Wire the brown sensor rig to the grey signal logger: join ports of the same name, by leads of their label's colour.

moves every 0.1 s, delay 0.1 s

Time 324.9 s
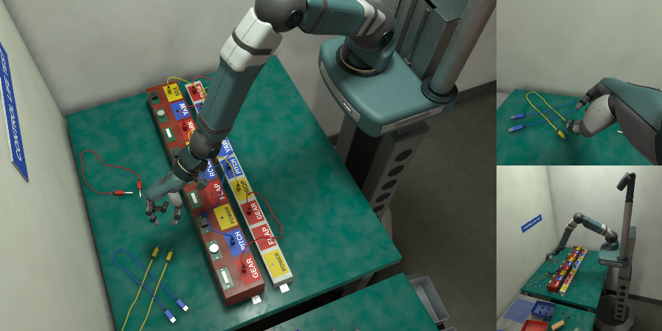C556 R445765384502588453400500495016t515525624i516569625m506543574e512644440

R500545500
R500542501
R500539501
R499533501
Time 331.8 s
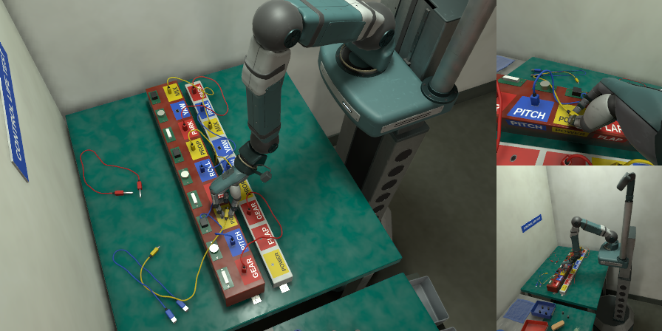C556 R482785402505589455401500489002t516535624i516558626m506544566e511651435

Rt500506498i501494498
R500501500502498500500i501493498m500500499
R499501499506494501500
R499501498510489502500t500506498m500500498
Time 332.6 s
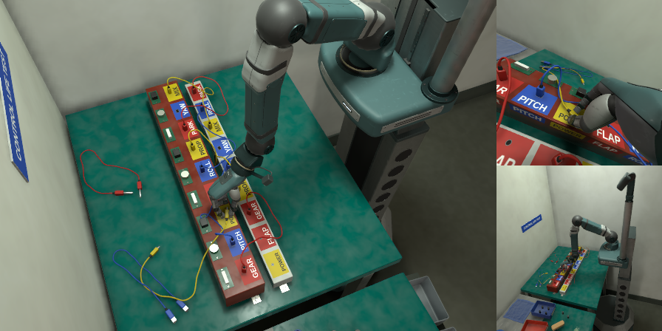C556 R482785401508596472405499470001t518535624i516557625m506544564e513648435

R500502498510486504500t498505499m500500501
R500503499510485505500t497505498
R501503499510485505500
R501503499509485505500
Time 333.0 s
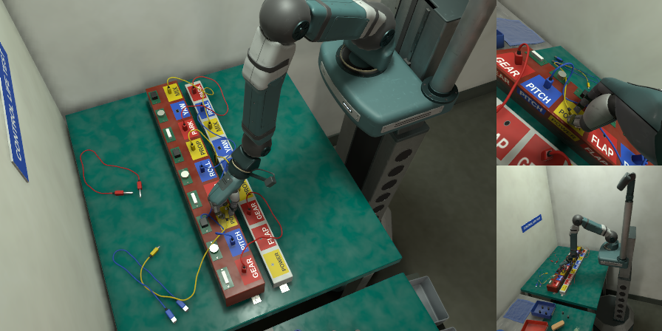C556 R482785401505599488413499450001t518535624i516558626m506544565e515647435

R502503499509485506500m500500501
R503503499508485506500
R503504499508485506500
R503504499508485507500
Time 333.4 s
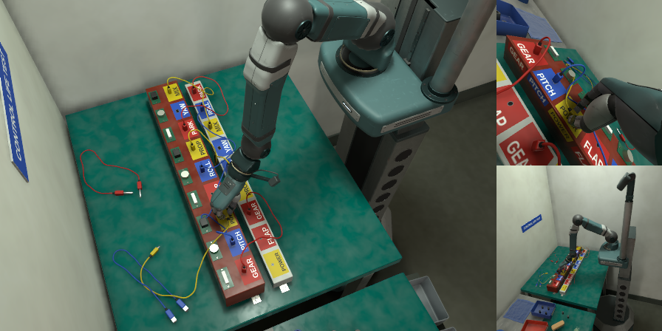C556 R482785401497600501426498432002t516535624i516558626m506544566e516646434

R503504499508485507500
R503504500507485508500
R504505500507485509500
R504505500507486509500
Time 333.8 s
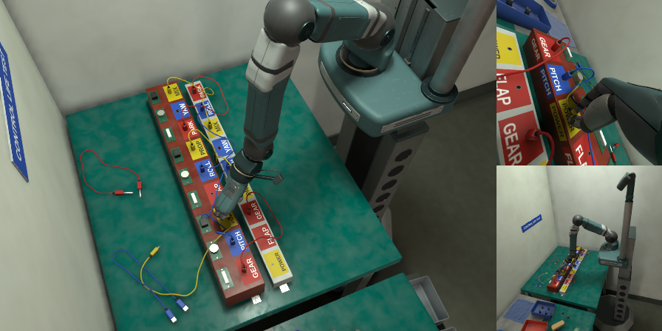C556 R482785401483598509443498418002t516535624i516558626m507544566e517646433

R503505500506486509500
R504505501506486510500
R504505501506486510500
R504505501505487511500
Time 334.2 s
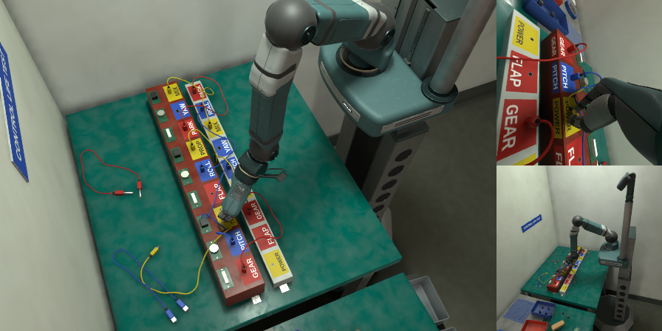C556 R483785401469594512459498409001t516535624i516558626m507544566e517647431

R504506501504487512500
R503506501504488512500t498504500i501493498
R503506502504489513500
R503506502503489514500
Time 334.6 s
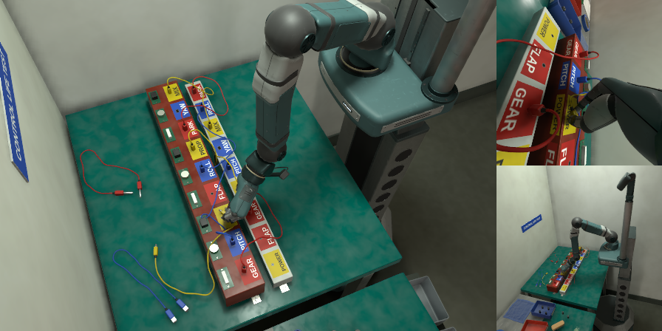C556 R483785401450586510478498402001t516536624i516559626m507544566e517651429

R503506502503490514500
R503506502503490514500
R503506502502491515500
R503506502501492515500
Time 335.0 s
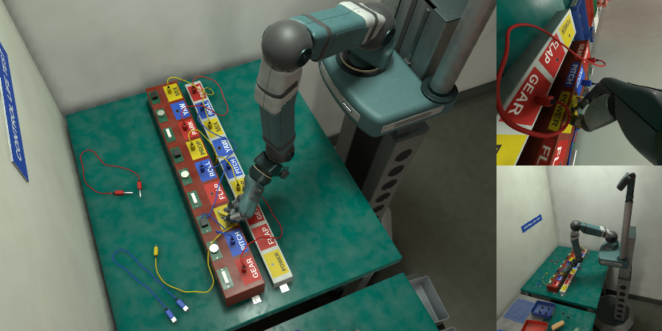C556 R483785401429571502496499400002t514535625i516559626m507544566e516657426

R502506501501493516500t501504498
R502506501500493516500
R502506501500494517500
R501505502500495515500
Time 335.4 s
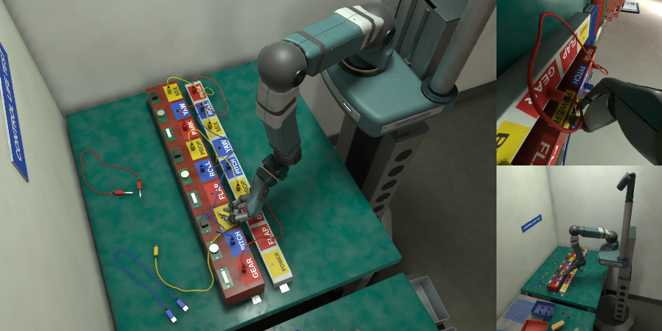C556 R484786401414551493507499400002t514535624i516558626m507544566e514668422

R501504501500498508500
hold
R500502501
hold
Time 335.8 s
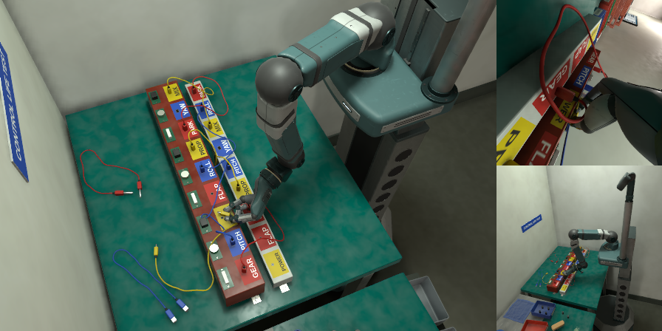C556 R484786401408539489511499401002t514534624i516558626m507544566e513676421

Rt502508498i502492497
Rt502511497i502489496m500500499
R500501501m500500498
R500497501t502511497
R500491501m500501498
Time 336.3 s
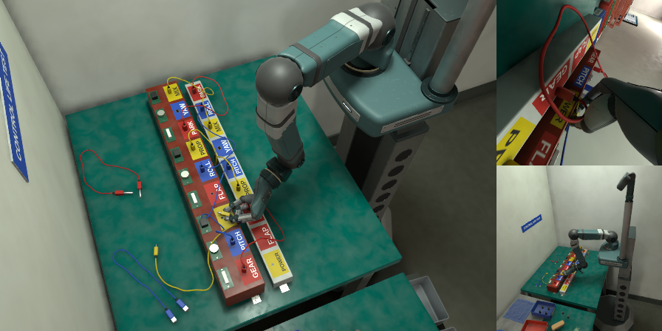C556 R484786401408539490511499401001t514535624i516557625m507544565e513676421

R500483500t502510498i502490497
R500481500t501506498i501493498
R500488501t501505499i500495499m500499501
Rm500499502
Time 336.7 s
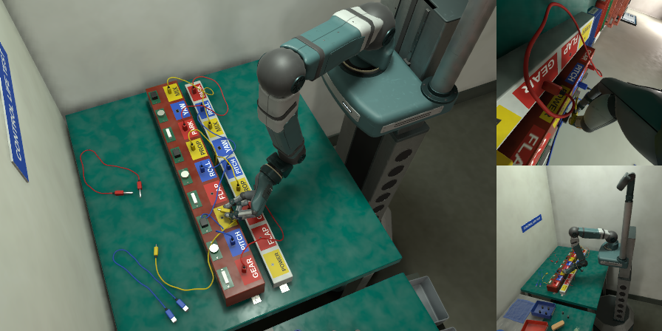C556 R484780401409539490511500401002t514535624i517557625m507545563e514669422

R499499500
Rm500500502
R500499500499501499500t501506498i501494498
R499498500494503494500t501507498
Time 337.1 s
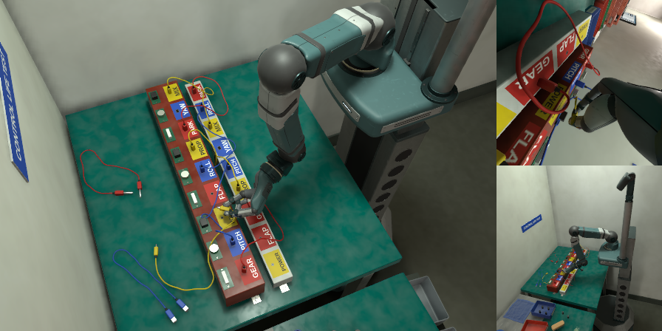C556 R484779401409539490511500401002t514535625i516557626m507544565e514668422

R498496499490506489500i501493498
R498495499489507487500i501494498m500500499
R499496500489507487500
R498496500489507488500
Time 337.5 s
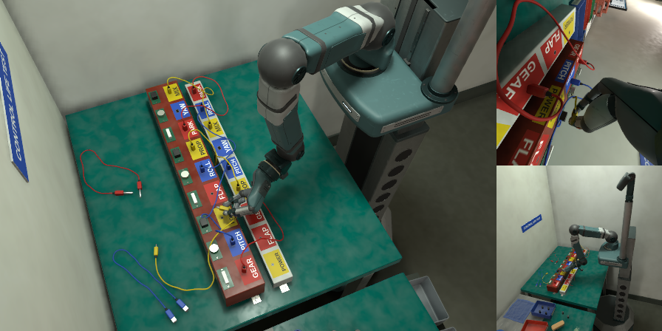C556 R484778401413548491504489401002t514535624i516557626m507545566e514665423

R498497500489507488500
R498497500489507488500
R497497500489507488500
R497498500489507488500
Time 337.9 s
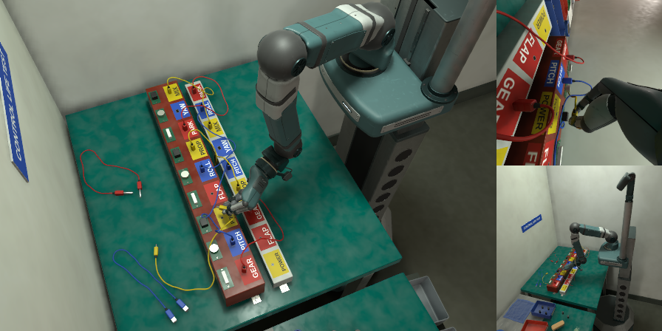C556 R483777401424564490488471405002t514535624i516557626m507545565e514661425

R497498500489508488500
R497498500489508488500
R498498500489508488500
R498498501489508489500
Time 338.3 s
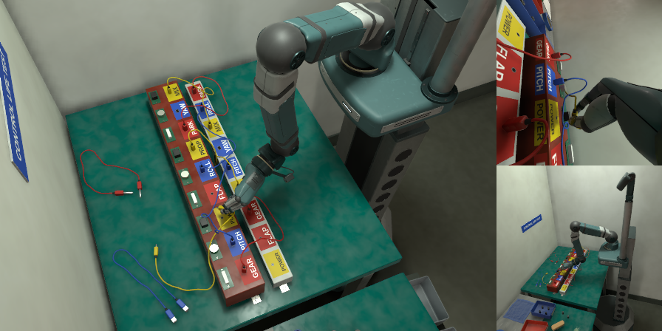C556 R482777401434574487473461412002t514535624i516557626m507545565e513659427

R497499501489508489500
R497499500489508489500
R497499500489508489500
R497499501488508489500
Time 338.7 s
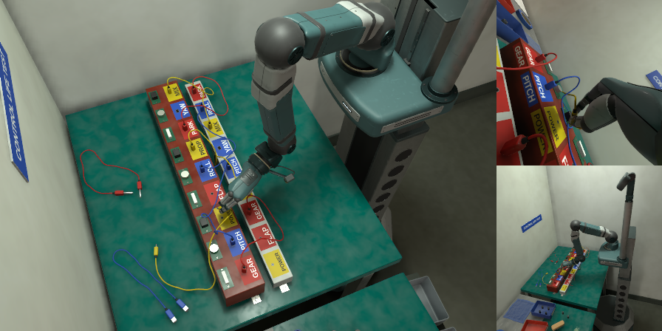C556 R482776401446582481455453424002t514535624i516557626m507545565e513657429

R497499501488508489500
R497500501489508489500
R497500501489508489500
R498500501488509489500
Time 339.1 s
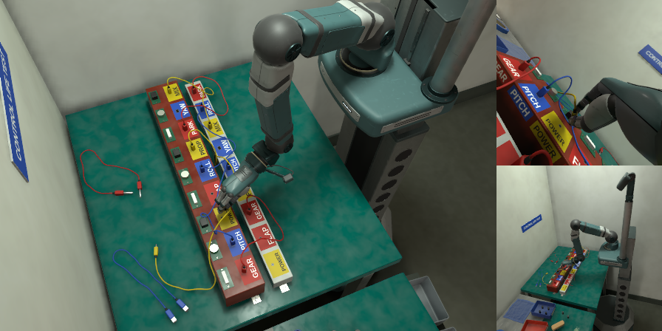C556 R481776401460587471437450441001t514535624i516557626m507545565e512657431

R498501501488509489500
R497501501489508489500
R497501501489508489500
R498501502488509489500
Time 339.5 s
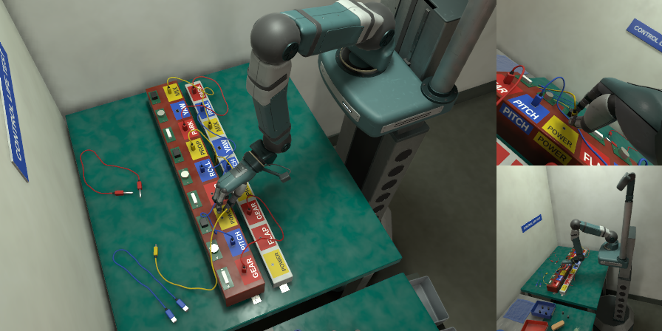C556 R480777400470586460422454459001t514535624i516557626m507545565e510657432

R498502502488509490500
R497502501488508490500
R498502501489509489500
R498502502489509489500
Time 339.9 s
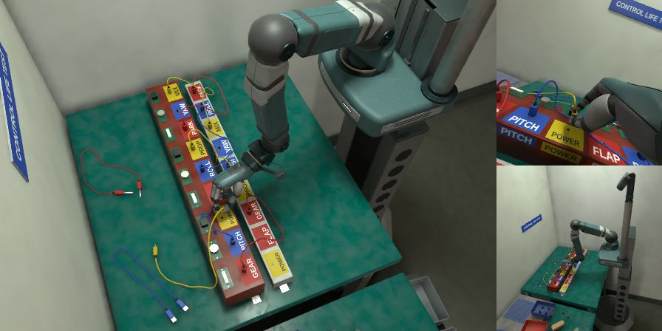C556 R480777400478582447410462478001t514535624i516557626m507545565e509658432

R498503502488509490500
R499504501488509490500
R499504501490507491500
R499502501494504495500
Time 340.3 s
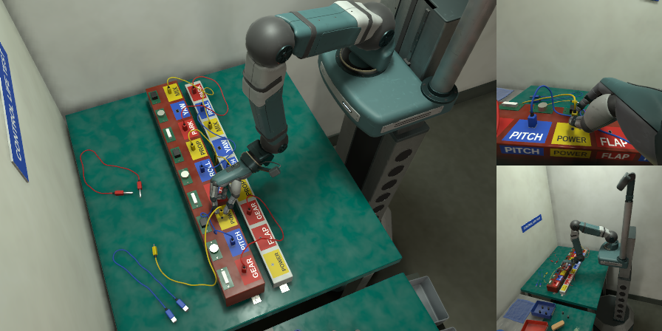C556 R479778400484575436403475496001t514535624i516557626m507545565e508660433

hold
hold
hold
hold
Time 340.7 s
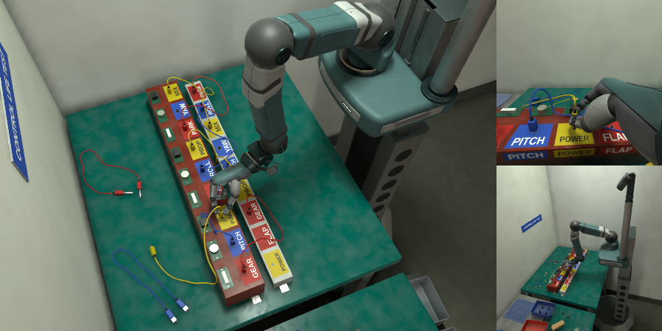C556 R479779400484572432402479501001t514535624i516557626m507545565e508661433

hold
hold
hold
hold
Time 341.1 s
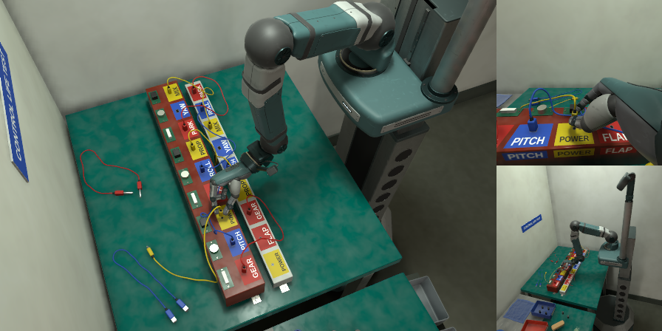C556 R479779400484572433402479501001t514535624i516557626m507545565e508661433

R501502500
R502505501
R501505501501500500500
R500504500
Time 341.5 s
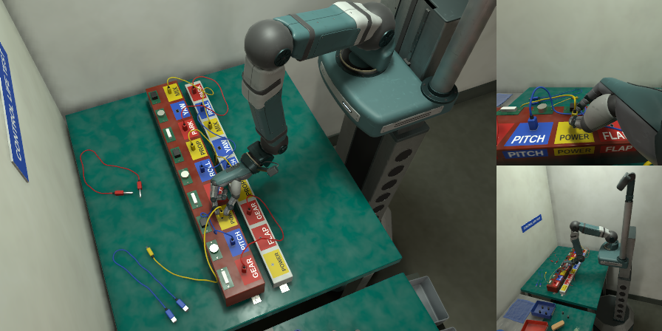C556 R480780401485572433402479500001t514535624i516557626m507545565e507662432

R500503498500500500500
R501501497500499500500
R503501499
R503501502
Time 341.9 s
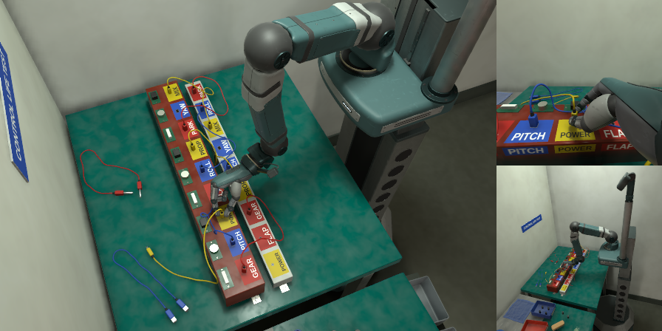C556 R480781400485572433402479500001t514535624i516557626m507545565e507663432

R502500504500501500500
R499500505
R496501503500501500500
R495501500
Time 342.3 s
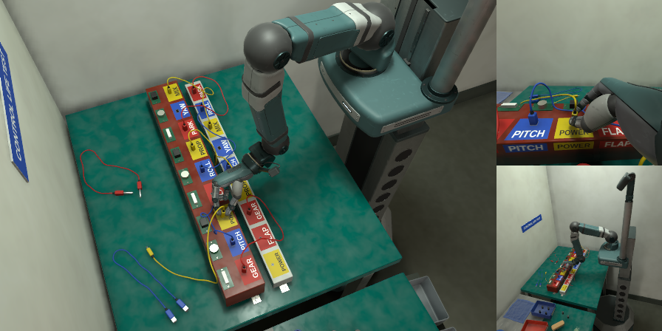C556 R480781401485573433402479500001t513535624i516557625m507545565e507663432

R496500497
R497500495t501508498i501493498
R500501495500499500500t500509497i501492497m500500499
R504501497t501510497i502490497m500500498
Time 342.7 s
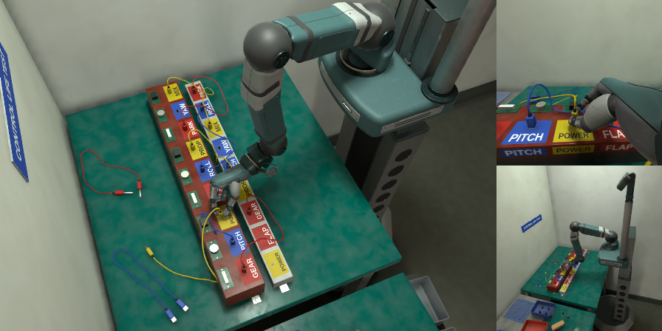C556 R479781400485573433402480500002t515535624i516557626m507545565e507663432

R505502500t500511497i502488496
R504502503t501512496i502487495
R502502504t502514496i502487495
R499502505500501500500
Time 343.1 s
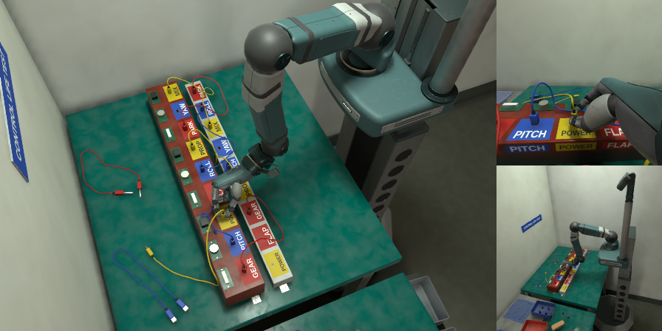C556 R480781400485573433402479500000t513535624i516556625m507545564e507664432

R497502503
R495502500
R495502498
R497503497
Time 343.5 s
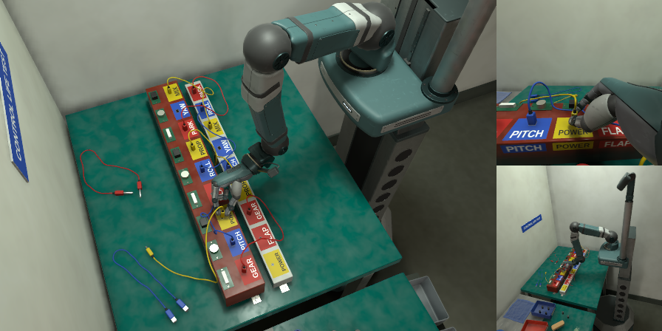C556 R480782401484572433402479501000t515535625i517556625m507545563e507664432

R499503498
R501503500
hold
hold
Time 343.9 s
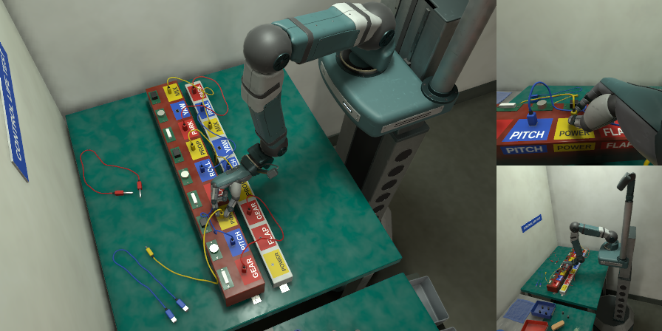C556 R480782401485572433402479500000t516535625i517556625m507545563e507664432

hold
R499501500506497500500t499512496i501488496m500501499
R499500500512494500500i501489496
R499500499514493501500t499511496
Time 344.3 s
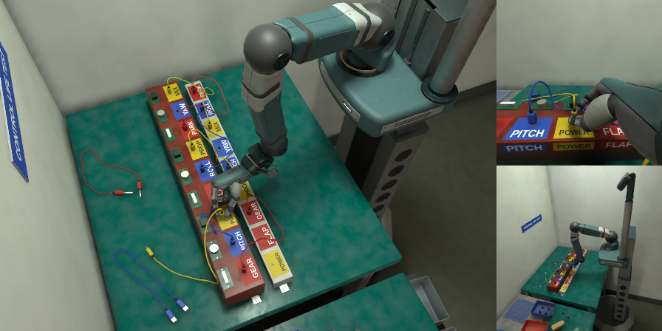C556 R480782401485575435402479498000t516535625i516557625m507545563e507663432

R499500498514492501500i502489496
R499500498514491501500t499510497
R499500498514491502500i502490497
R499501499513491503500t498510497
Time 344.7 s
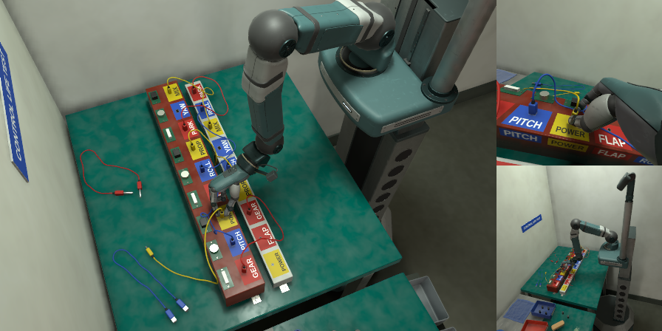C556 R479782400490586450404479483001t515535624i516557625m507546563e510656434

R499500499513490503500i501491497
R500500498512490504500
R500501498512490504500
R500501499512489505500
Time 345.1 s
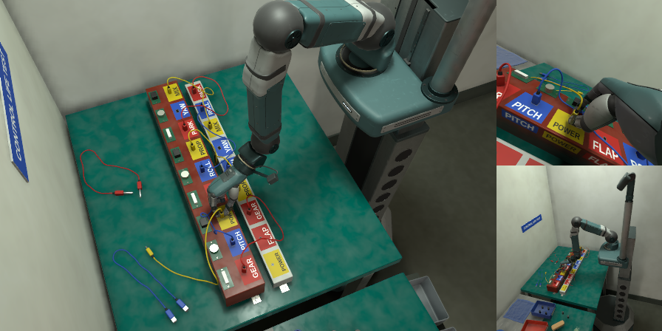C556 R479782400492593464408479467002t515535624i516557626m507546563e512651434

R500501499510490505500
R500501500506494503500t501510497
hold
hold
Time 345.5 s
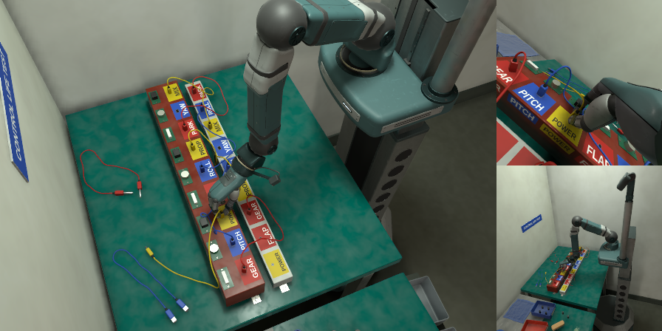C556 R479782400489597477415479451001t515535624i516557626m507546563e513649434

R499503501t500513496i502488496m500499501
R499505501t501520493i504480492
R499507501t502526489i505475488
R499509500
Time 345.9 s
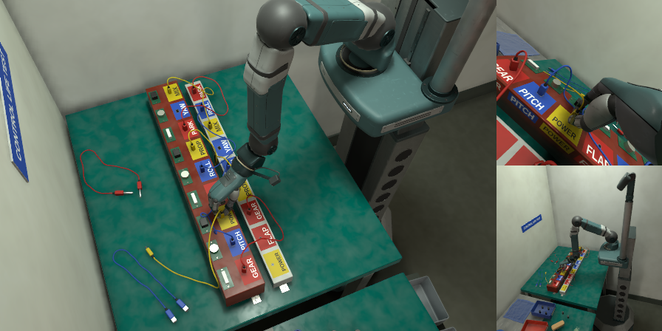C556 R479782400489597478416479451000t516536624i518557626m507545563e513650434

R498508500
R497506500m500500499
R498505499i504475488
R500505499
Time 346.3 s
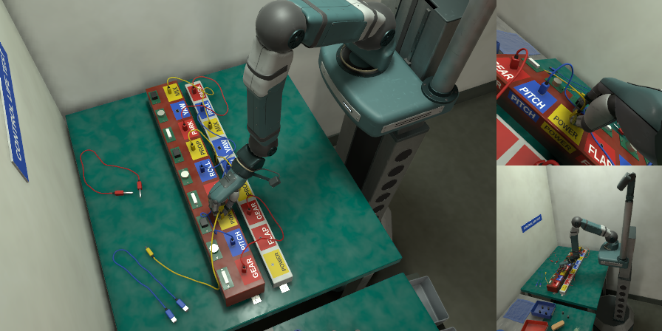C556 R479783400489597478416479451000t513537624i516556625m507545563e513651433

R501505500
R501505502
R501506503
R500506504
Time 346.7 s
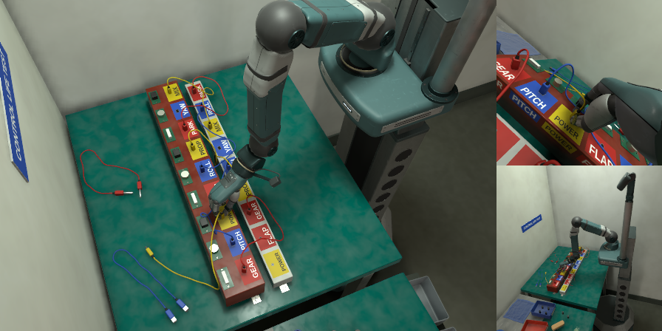C556 R480783400489597477416479451000t512537624i517556625m507545563e513651433

R498506504
R497506503
R498506502
R499506501
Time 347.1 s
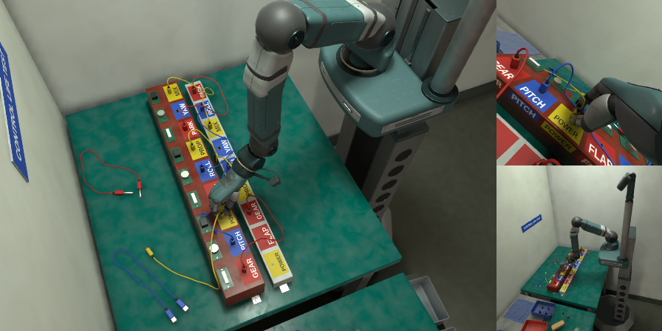C556 R479783400489597478416479451000t514537623i517557626m507545563e512651433

hold
R499506501
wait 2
R499507501
R499509501
hold
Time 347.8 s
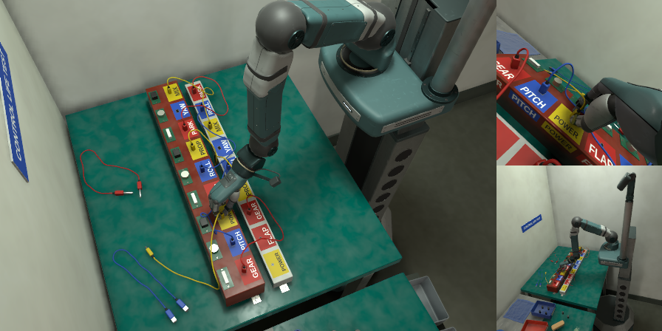C556 R480784400489597477416479451000t513538623i517557625m507545563e513651433

hold
R499504501
R499500500
R499500500t504516494i502483492m500500502
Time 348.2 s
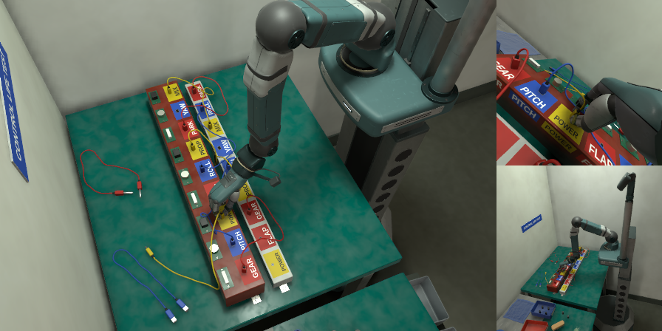C556 R480783400489597478416479451000t513537623i517557625m507545563e513651433

Rt503501499i500498498m500499507
Rt502491501i498509500m500497508
Rt503489501i499511500m499499508
Rt503489501i499511501
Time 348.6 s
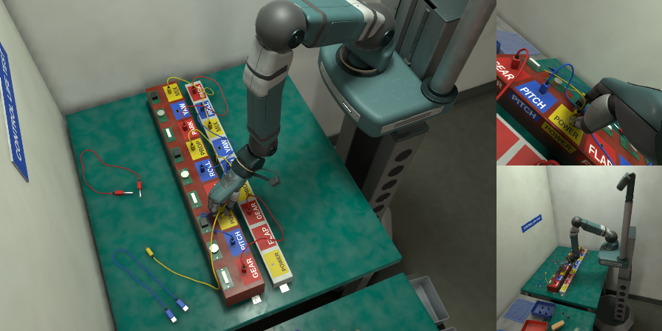C556 R479783400490597478416480450004t514533624i516561625m507542570e513651433

Rt501494500i500505500m500501504
Rt500499500i500501500
R500499501
R501492502
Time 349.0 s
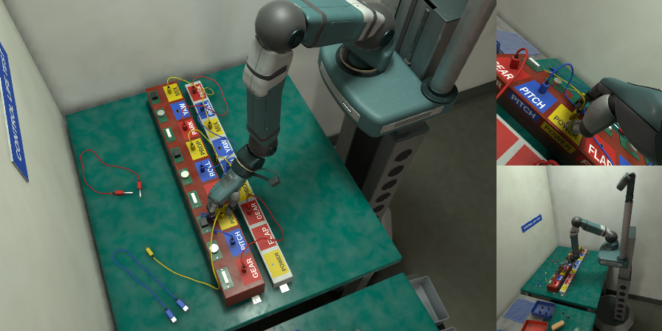C556 R479783400490597478416480451016t516525624i515568625m507543574e513651433

R501484502
R501477503
R502472504
R502470504
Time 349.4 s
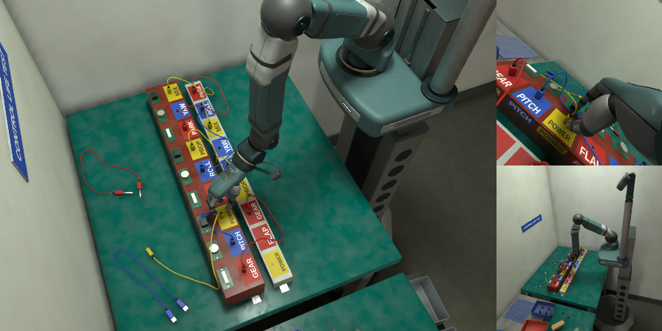C556 R480777401489597478416479451015t516526624i515568625m507543574e515645436

R502472504
R502483503
hold
hold
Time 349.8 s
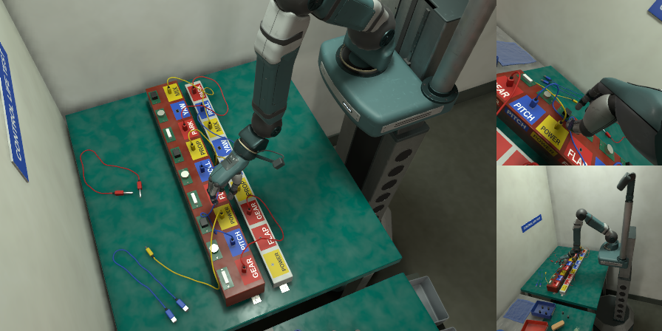C556 R481766403489597478415479451015t516526624i515568625m507543574e521635441

R499500500500500500500
R498499499t500499500
R491494496503498500500
R481490491507495501500
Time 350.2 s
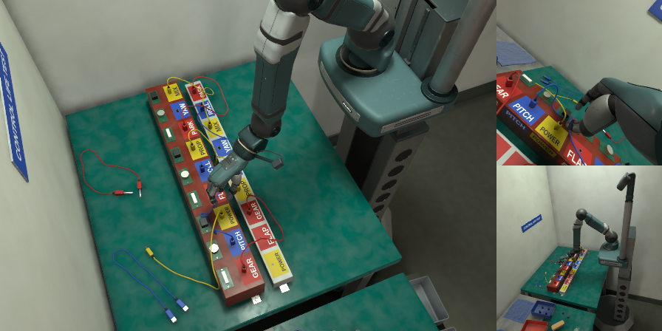C556 R480766402489597478415479451015t516526624i515568625m507543574e521634441

R470495487509494502500
R462505483509494502500
R458513482509494501500
R458517482509494501500
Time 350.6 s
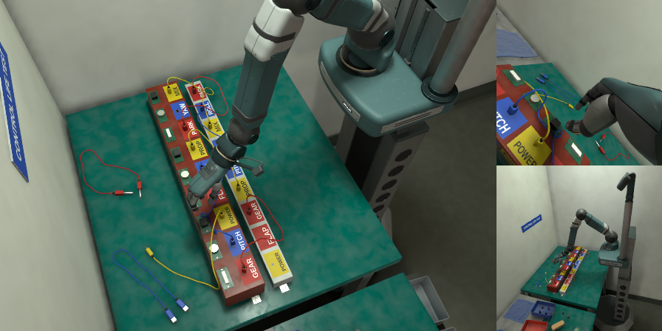C556 R466765396488599491421485441016t516525624i515568625m507543574e520635441

R460520483508494502500
R461522483507494502500
R462524484507494502500
R463526484507494501500
